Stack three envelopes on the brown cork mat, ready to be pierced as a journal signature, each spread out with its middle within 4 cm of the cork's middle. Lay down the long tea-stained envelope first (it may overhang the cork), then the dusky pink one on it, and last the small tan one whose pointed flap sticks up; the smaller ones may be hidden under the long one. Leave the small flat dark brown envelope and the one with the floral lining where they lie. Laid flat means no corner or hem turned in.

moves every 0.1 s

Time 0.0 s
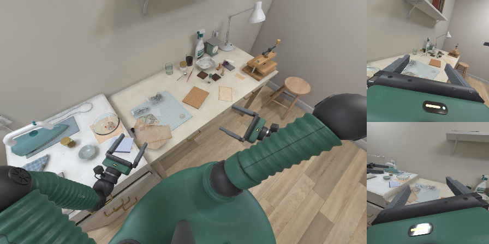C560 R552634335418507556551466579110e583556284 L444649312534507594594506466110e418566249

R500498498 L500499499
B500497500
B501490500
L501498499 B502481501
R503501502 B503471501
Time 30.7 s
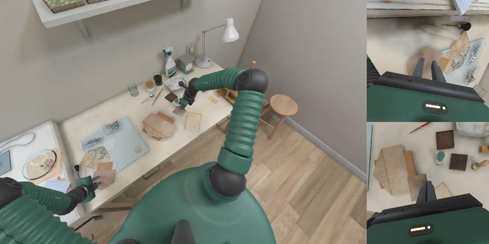C560 R498688388473595518554500584002e556576328 L378714275486588545474453584024e404578245

L509503489
L508503489500500500500
L508502489502500500500
L508499489505500501500
L510499486508500502500
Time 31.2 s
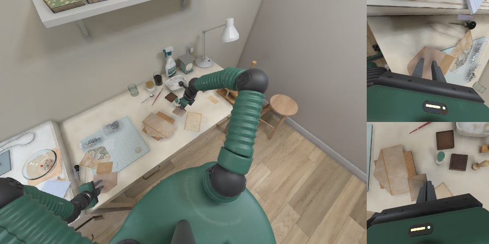C560 R498688388473595518554500584002e556576327 L383715270485586549475448582024e404579245

L511499483511500503500
L512500481513500504500
L513500481514500504500
L514500480514500504500
L513500480513500503500
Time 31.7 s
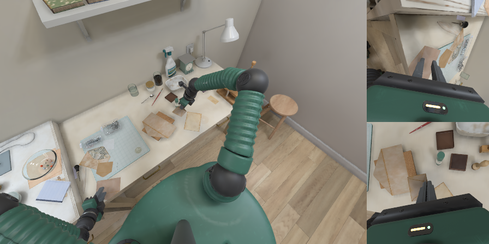C560 R498688388473595518554500584002e556576328 L389714261478570568480428567023e392591238

L512500481512500503500
L510500484510500503500
L508500488507500502500
L505500493504500500500
hold
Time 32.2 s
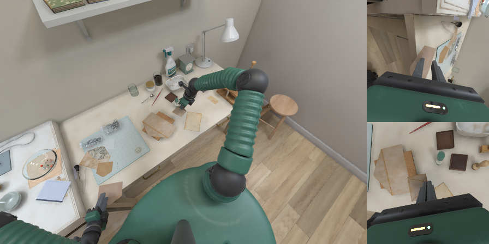C560 R498688388473595518554500584002e556576328 L393713255475559577482419556024e385604228

L501501499500501500500
hold
hold
L502495497501500500500
L504490494502500500500
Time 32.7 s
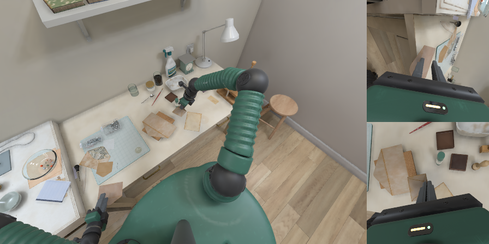C560 R498688388473595518554500584002e556576328 L394712254476558578483418555024e385604227

L508491487506501501500
L512495479511502503500
L515499474514503504500e489545466
L515502474514502503500e493543458
L512508480513502503500e497539456
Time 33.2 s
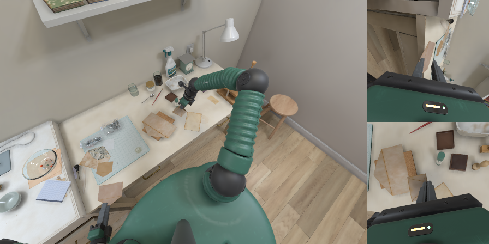C560 R498688388473595518554500584002e556576328 L400711244476542588488409540024e381619212

L507515489511501503500e502536458
L503517498509500502500e504529467
L499513506506500502500e504519482
L497508512
L496502515
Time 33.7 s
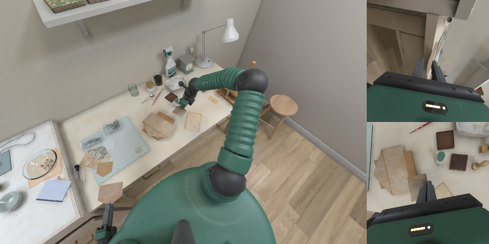C560 R498688388473595518554500584002e556576328 L401719246475528593493404527024e382633199

L497499514
L498498511500500500476
L499497507
hold
L500497499
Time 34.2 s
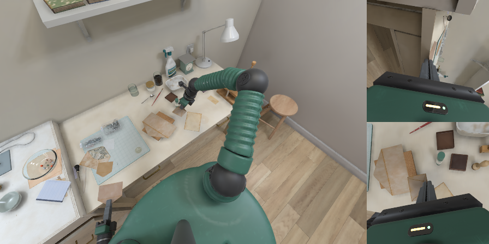C560 R498688388473595518554500584002e556576328 L400718250475527593493404527002e382631201

L500497499
hold
hold
hold
L500490501
L500481503
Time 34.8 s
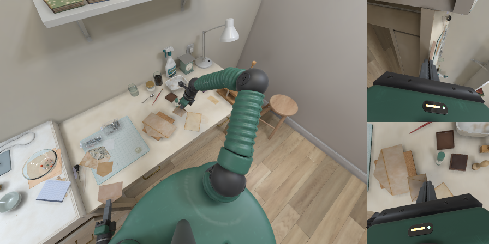C560 R498688388473595518554500584002e556576328 L400716250475528593493404527002e382629201

L499472507500501500500e496472510
L499465511500503500500e497464515
L500459518500505500500e499453521
L501457525499508500500e504446525
L504458532499510500500e510445531
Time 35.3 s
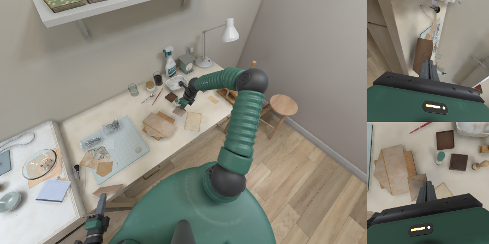C560 R498688388473595518554500584002e556576328 L399698258482530594494405529002e381607210

L508462537499511500500
L515472542498510500500
L520482546498510500500
L524492547498509500500
L526498547497508501500e518488536
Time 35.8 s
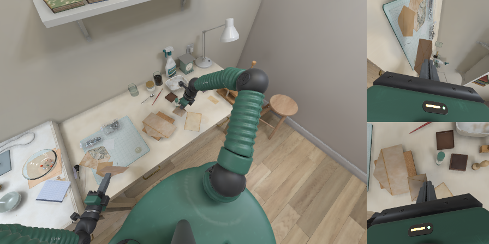C560 R498688388473595518554500584002e556576328 L407685282500533594500406533002e390587227

L527500547497508501500
L527499547497508501500
L527499546497507501500
L527499546498507501500
L527500546498508501500
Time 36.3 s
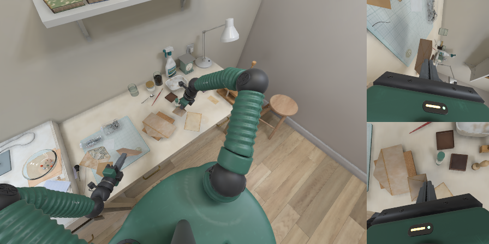C560 R498688388473595518554500584002e556576328 L422686308513538592506408537002e400583244

L526500547497508501500e523495525
L526500547497508500500e523496524
L526499546497507501500
L526499546497507501500
L526499546497508501500
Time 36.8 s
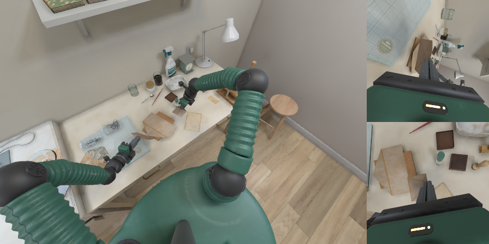C560 R498688388473595518554500584002e556576327 L435686331525542587512409540002e411582256

L525500546497508501500
L525500545497507501500
L525500545497507501500
L524501544498507501500e514517518
L520506539498506501500e513522518
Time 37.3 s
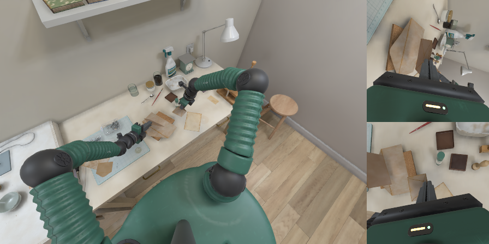C560 R498688388473595518554500584002e556576327 L450687359538547580520412543002e419588265

L516511531498505501500e510526517
L509520518
L502528505500501500500
L496530493
L491528486
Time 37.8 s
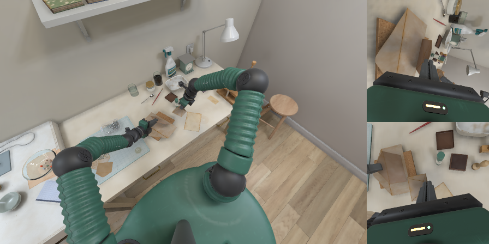C560 R498688388473595518554500584002e556576327 L455699368542549577522413543002e420601270

L491525484
L493522486
L495517490
L496513492
L498507495
